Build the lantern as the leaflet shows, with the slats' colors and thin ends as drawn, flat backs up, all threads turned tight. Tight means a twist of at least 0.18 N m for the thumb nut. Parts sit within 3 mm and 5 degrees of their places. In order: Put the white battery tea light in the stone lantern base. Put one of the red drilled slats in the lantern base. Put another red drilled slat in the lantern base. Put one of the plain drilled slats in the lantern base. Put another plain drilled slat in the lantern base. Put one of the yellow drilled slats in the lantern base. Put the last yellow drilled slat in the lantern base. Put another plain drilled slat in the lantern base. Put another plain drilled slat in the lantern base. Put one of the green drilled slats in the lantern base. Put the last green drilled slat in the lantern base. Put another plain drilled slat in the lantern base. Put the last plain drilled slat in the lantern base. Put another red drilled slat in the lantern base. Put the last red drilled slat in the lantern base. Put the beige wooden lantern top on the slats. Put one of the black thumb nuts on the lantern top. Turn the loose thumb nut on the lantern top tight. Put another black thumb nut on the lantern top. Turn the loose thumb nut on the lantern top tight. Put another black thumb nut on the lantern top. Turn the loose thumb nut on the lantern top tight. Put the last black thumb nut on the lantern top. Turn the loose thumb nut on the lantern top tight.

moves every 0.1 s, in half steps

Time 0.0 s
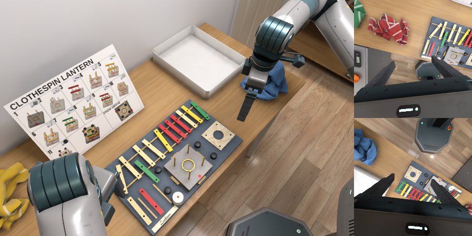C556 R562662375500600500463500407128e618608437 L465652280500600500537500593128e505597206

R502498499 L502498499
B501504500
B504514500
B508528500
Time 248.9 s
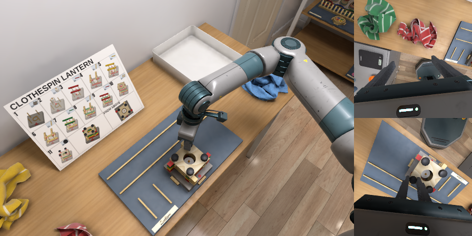C556 R517698355500600500456500410026e590633399 L433652239500600500537500593128e474595165

R500500497500642500500
R500500497500642500500e493500498
R502500496502642499500
R502500496502642499500
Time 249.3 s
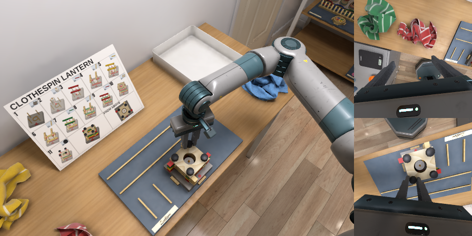C556 R517698355500600500408500462026e590633399 L433652239500600500537500593128e474596165

R500500497502644499500
R500500497500642500500
R500500497500642500500
R500500497500642500500e496504498
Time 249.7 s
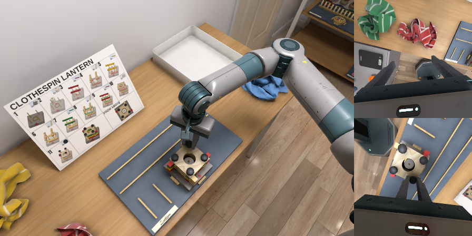C556 R517698355501600500415501552026e589634399 L433652239500600500537500593128e474596165

R500500497500644500500
R500500497501644502500
R500500497501642502500e496502498
R500500497503642500500
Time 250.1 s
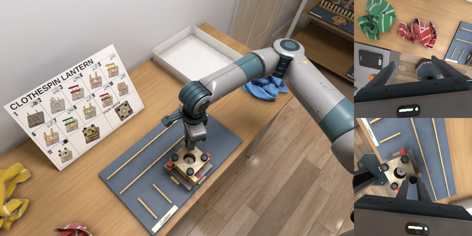C556 R517698355501600499481501598026e590634399 L433652239500600500537500593128e474595165

R500498497502642499500
R499498498502642499500
R499498498501642502500
R499498498503642500500e497502500
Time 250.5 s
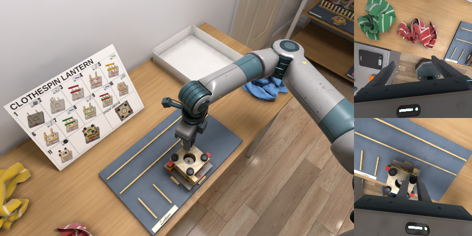C556 R517698355501600499560500580026e590635399 L433652239500600500537500593128e474595165

R499498498503644500500
R499498498502644499500
R499498498502642499500
R499498498502642499500e493502498
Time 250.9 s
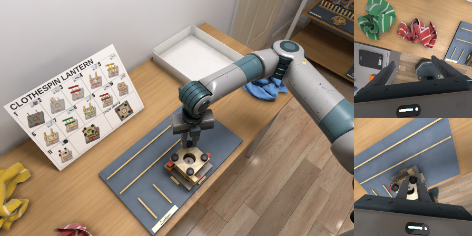C556 R517698355500600499600500509026e590636399 L433652239500600500537500593128e474595165

R499498498502642499500
R500498500502642499500
R502498499500610500500
R502498499500564500500
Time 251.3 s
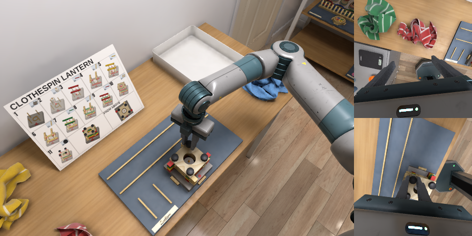C556 R517698355500600499579499439026e590636399 L433652239500600500537500593128e474595165

hold
hold
hold
R502498499500452500510
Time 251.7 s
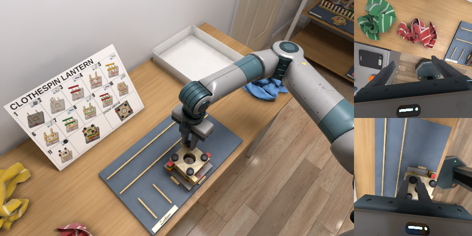C556 R517698355500600499576499436026e590636399 L433652239500600500537500593128e474595165

R502498499500406500509e494492499
R502498499500368500500
R502498499500356500500
R502498499500354500500
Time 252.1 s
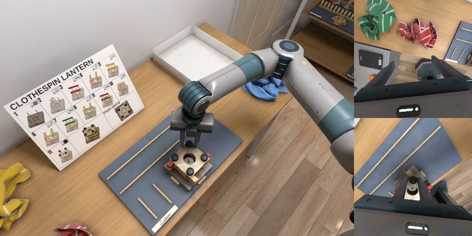C556 R517698355501600500600499492035e590635399 L433652239500600500537500593128e474595165

R502498499498352501500
R502498499498354501500e497494500
R502498499498354501500
R502498499500354500500
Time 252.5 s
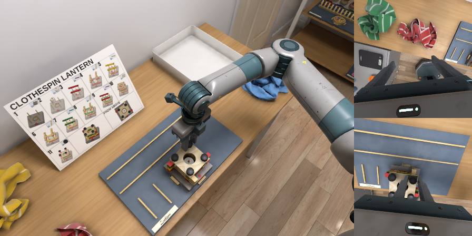C556 R517699355501600499563500578035e590635399 L433652239500600500537500593128e474595165

R503498497500352500500
R500498497500352500500
R502498499498352501500
R502498499498354501500e497492500
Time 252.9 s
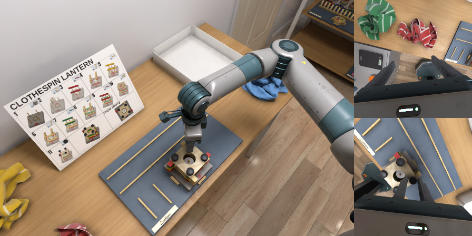C556 R517699355501600500492500600035e589635399 L433652239500600500537500593128e474595165

R502498499498354501500
R502498499500354500500
R502498499500354500500
R502498499500352500500
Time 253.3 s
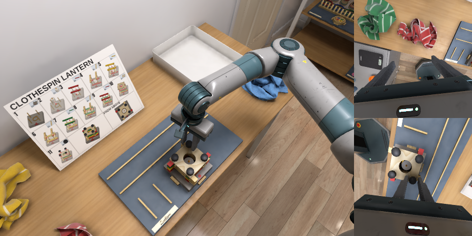C556 R517698355501600500414500551035e589634399 L433652239500600500537500593128e474595165

R502498499500352500500
R503498497500354500500e497494500
R503498497499354498500
R502498499499354498500
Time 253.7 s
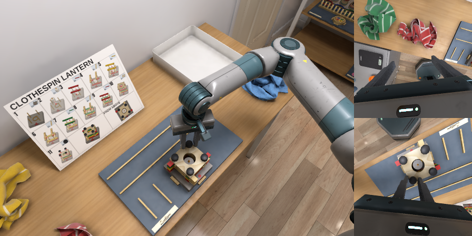C556 R517699355500600501402501478035e589633399 L433652239500600500537500593128e474595165

R500498497498354501500
R500498497498354501500
R502498499498352501500e496498498
R502496499500352500500
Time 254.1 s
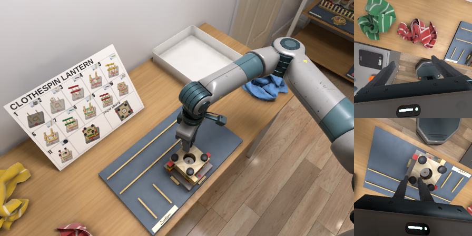C556 R517699355500600500463500407035e590633399 L433652239500600500537500593128e474595165

R502498499500360500500
R502498499500394500500
R502500499500440500466
R502498499500514500500
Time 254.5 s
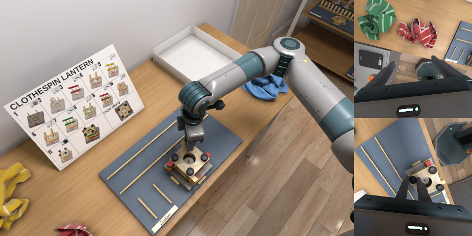C556 R517699355500600500519500402026e590633399 L433652239500600500537500593128e474595165

R502498499501578502500e497496500
R502498499501622502500
R502498499502638499500
R503498497502642499500
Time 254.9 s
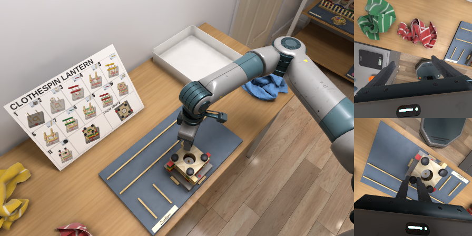C556 R517699355500600500454500411026e590633399 L433652239500600500537500593128e474595165

R503498497502642499500
R502498496502642499500
R502498496500642500500e493498498
R502498496500642500500
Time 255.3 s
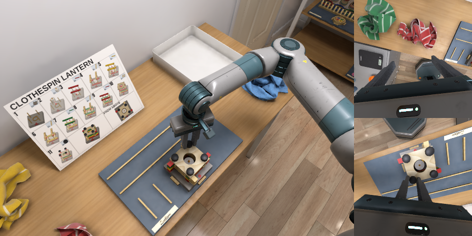C556 R517699355500600500403500474026e590634399 L433652240500600500537500593128e474595165

R502498496500642500500
R502498496502642499500
R500498497502642499500
R500498497500642500500
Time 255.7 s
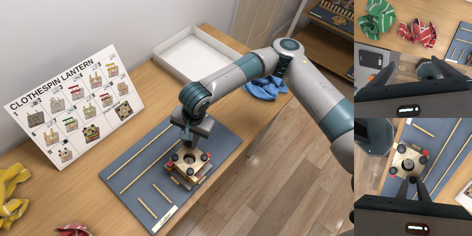C556 R517699355501600500416501554026e589634399 L433652239500600500537500593128e474595165

R499498496500642500500e497500500
R499498496500642500500
R499498496500642500500
R500498497500642500500
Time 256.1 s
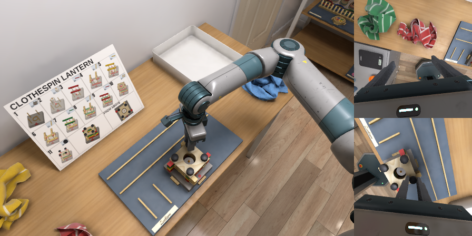C556 R517699355501600500483501599026e589634399 L433652239500600500537500593128e474595165

R500498497501642502500
R499498498501642502500
R499498498503642500500e493502498
R499498498502642499500
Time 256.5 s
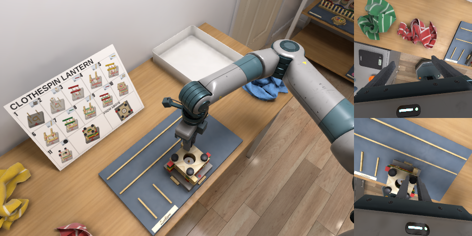C556 R517699355501600499561500579026e590635399 L433652239500600500537500593128e474595165

R499498498502642499500
R499498498502642499500
R500498500502642499500
R500498500502642499500e493498498
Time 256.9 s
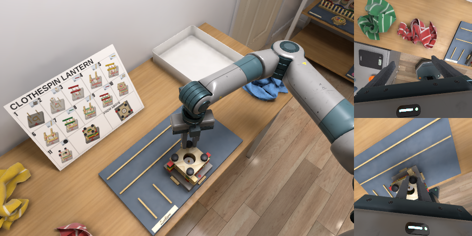C556 R517699355500600499600500508026e590636399 L433652239500600500537500593128e474595165

R500498500502642499500
R500498500502640499500
R502498499502610499500
R502498499502564499500
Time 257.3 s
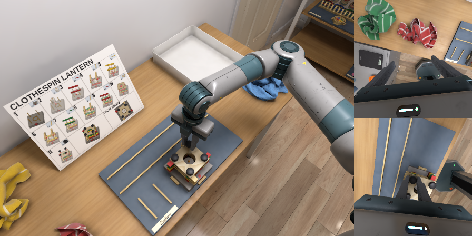C556 R517699355500600499579500438026e590636399 L433652239500600500537500593128e474595165

hold
hold
hold
R502498499500454500510
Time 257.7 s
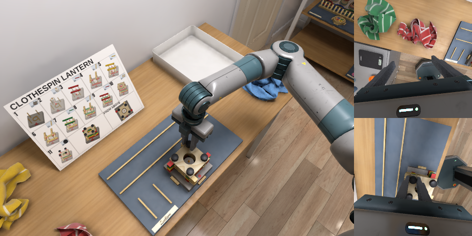C556 R517699355500600500576500435026e590636399 L433652239500600500537500593128e474595165

R502498499500406500508
R502498499500366500500
R502498499500356500500e493496498
R502498499500354500500
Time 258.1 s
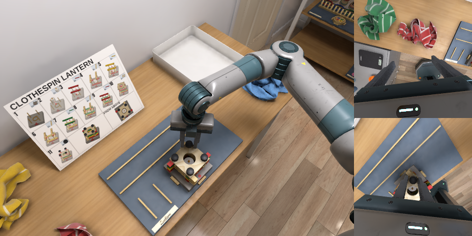C556 R517699355501600500600499502034e590636399 L433652239500600500537500593128e474595165

R502496499500354500500
R503498497498352501500
R503498497498352501500e497492500
R502498499498352501500
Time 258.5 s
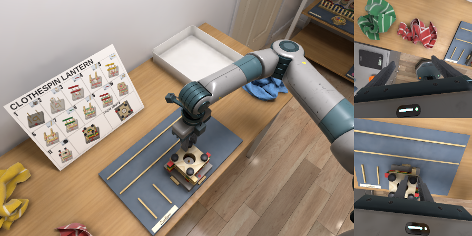C556 R517699355500600499563500577034e590635399 L433652239500600500537500593128e474595165

R502498499500354500500
R502496499500354500500
R502498499500354500500
R502498499500354500500
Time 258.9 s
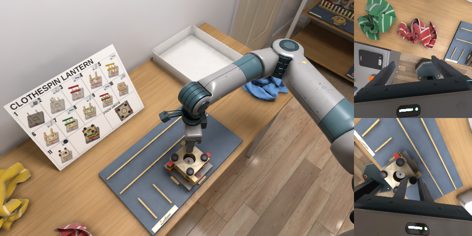C556 R517699355501600500483500599034e589635399 L433652239500600500537500593128e474595165

R502498499500354500500e493496498
R502498499498352501500
R502498499498352501500
R502498499500354500500
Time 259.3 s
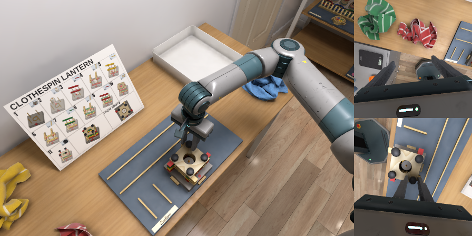C556 R517699355500600500414500551034e589634399 L433652239500600500537500593128e474595165

R502498499500354500500e493496498
R502498499500354500500
R502498499499352498500
R503498497500354500500
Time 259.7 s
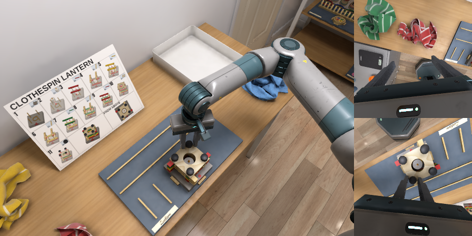C556 R517699355500600500405501469034e590633399 L433652239500600500537500593128e474595165

R502498499500354500500e497498500
R502498499500354500500
R502498499500352500500
R500498497500352500500
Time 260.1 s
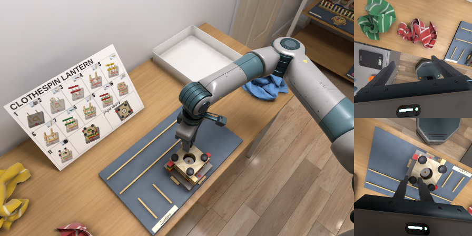C556 R517699355500600500462500408034e590633399 L433652239500600500537500593128e474595165

R500498497500360500500e493494498
R502498499500394500500
R502498499500442500466
R504500499500516500500
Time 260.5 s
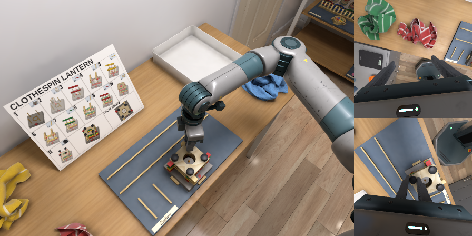C556 R517699355500600500517500401026e590632399 L433652239500600500537500593128e474595165

R502498499500578500500
R503498497500620500500
R503498497500636500500
R503498497500642500500e493500498
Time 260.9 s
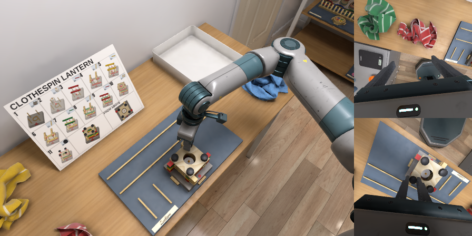C556 R517699355500600500453500412026e590633399 L433652239500600500537500593128e474595165

R503498497500642500500
R503498497502642499500
R502498496502642499500
R502498496502642499500
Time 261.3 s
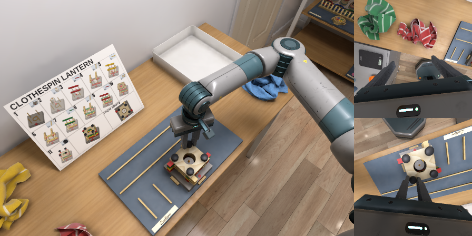C556 R517699355500600500403500475026e590633399 L433652239500600500537500593128e474595165

R502498496500642500500
R502498496500640500500e492504496
R502498496500640500500
R500498497500642500500
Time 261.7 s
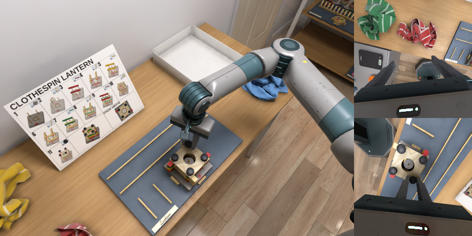C556 R517699355500600500416500554026e590634399 L433652239500600500537500593128e474595165

R500498497500642500500e493498498
R500498497500642500500
R500498497500642500500
R500498497500642500500
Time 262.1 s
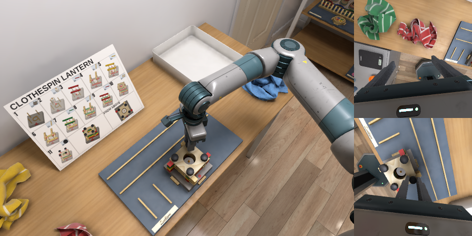C556 R517699355501600500484500599026e590634399 L433652239500600500537500593128e474595165

R500498497500642500500
R499498498500642500500
R499498498502642499500e493502498
R499498498502642499500
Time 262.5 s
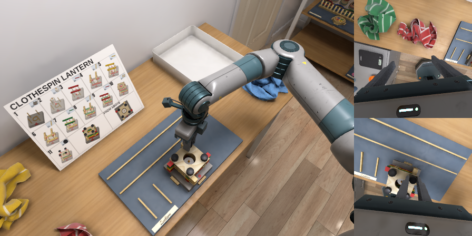C556 R517699355501600499562500579026e590635399 L433652239500600500537500593128e474595165

R499498498502642499500
R499498498503642500500
R500498500502640499500
R500498500502640499500e493500498
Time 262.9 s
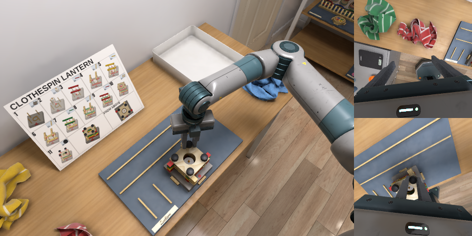C556 R517699355500600499600500508026e590636399 L433652239500600500537500593128e474595165

R500498500502642499500
R500498500502640499500
R502498499502608499500
R502498499502564499500
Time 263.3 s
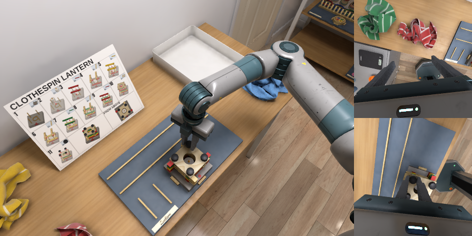C556 R517699355500600500579500439026e590636399 L433652239500600500537500593128e474595165

hold
hold
hold
hold
R502498499500452500510
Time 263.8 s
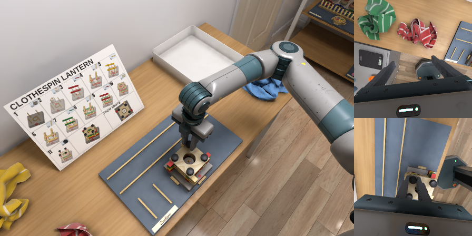C556 R517699355500600500575500434026e590636399 L433652239500600500537500593128e474595165

R502498499500404500508
R502498499500366500500e493494498
R502498499499356498500
R502496499500354500500
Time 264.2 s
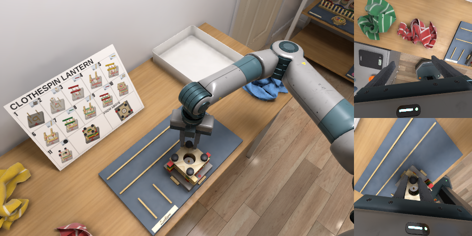C556 R517699355500600500598500481034e589636399 L433652239500600500537500593128e474595165

R503498497498354501500
R503498497498354501500
R502498499498354501500e497494500
R502498499500354500500
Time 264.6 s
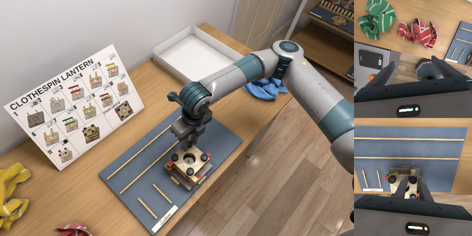C556 R517699355501600499579500562034e590636399 L433652239500600500537500593128e474595165

R502498499500352500500
R502498499500352500500
R502498499500352500500
R502498499498354501500e497494500
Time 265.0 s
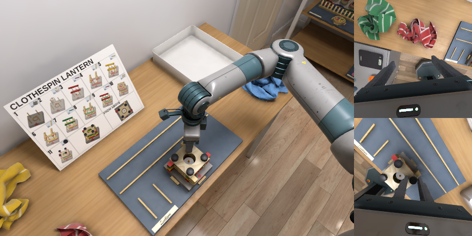C556 R517699355501600500493500600034e589635399 L433652239500600500537500593128e474595165

R502498499498354501500
R502496499498354501500
R502498499500354500500
R502498499500354500500
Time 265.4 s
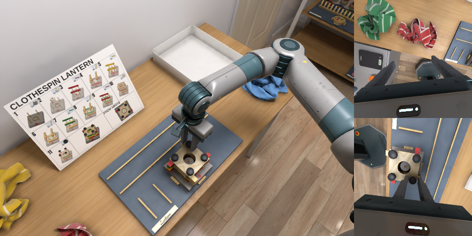C556 R517699355500600500420500560034e590634399 L433652239500600500537500593128e474595165

R502498499500354500500e493496498
R502498499500352500500
R503498497500352500500
R503498497500352500500
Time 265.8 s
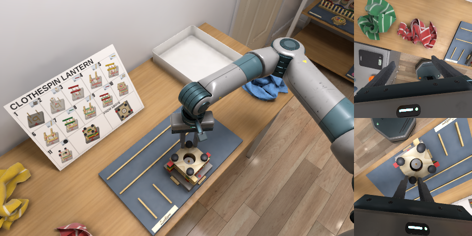C556 R517699355500600500402500479034e589633399 L433652239500600500537500593128e474595165

R502498499500354500500
R502498499500354500500e497496500
R502498499500354500500
R502498499500354500500
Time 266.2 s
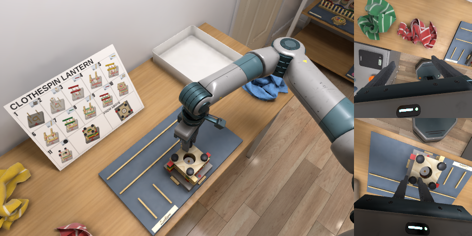C556 R517699355500600500443500418034e590633399 L433652239500600500537500593128e474595165

R502498499500360500500
R502498499500394500500
R502498499500440500466
R502498499500514500500e493494498
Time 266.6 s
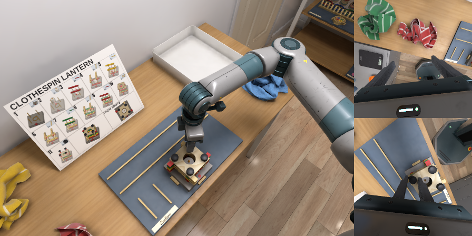C556 R517699355500600500516500401033e590633399 L433652239500600500537500593128e474595165

R502498499500578500500
R502498499500622500500
R502498499500638500500
R502498499500642500500
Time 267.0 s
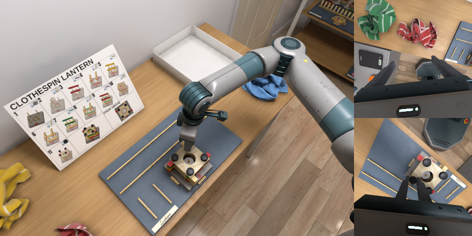C556 R517699355500600500462500407026e590633399 L433652239500600500537500593128e474595165

R502498499500642500500e492504496
R502498499502642499500
R500498497502642499500
R500498497502642499500
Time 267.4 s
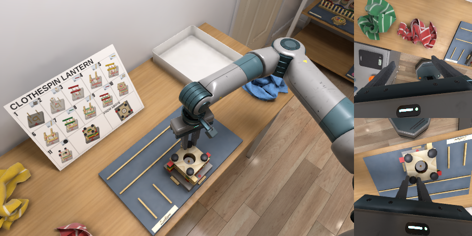C556 R517699355500600500406500465026e590634399 L433652239500600500537500593128e474595165

R500498497502640499500e494502499
R500498497500640500500
R500498497500640500500
R500498497500642500500
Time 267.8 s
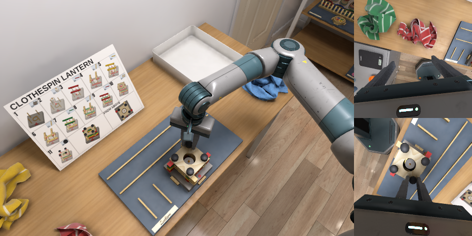C556 R517699355501600500411500545026e590634399 L433652239500600500537500593128e474595165

R500498497500642500500e497500500
R500498497502642499500
R500498497502642499500
R500498497502642499500
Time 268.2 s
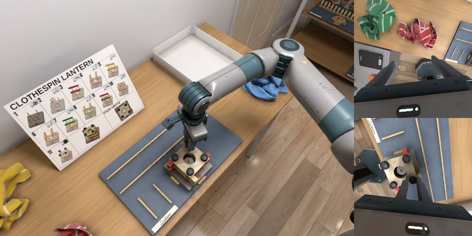C556 R517699355501600500473500596026e589634399 L433652239500600500537500593128e474595165

R500498497501642502500
R500498497501642502500e500502500
R500498497501642502500
R500498497503640500500
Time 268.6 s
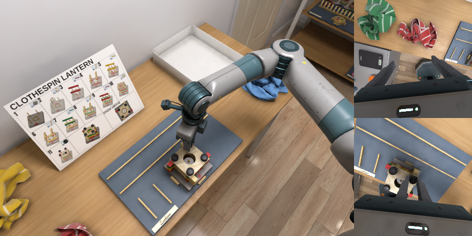C556 R517699355501600499553500585026e590635399 L433652239500600500537500593128e474595165

R500498497502640499500
R500498497502640499500
R500498497502642499500e493502498
R502498499502642499500
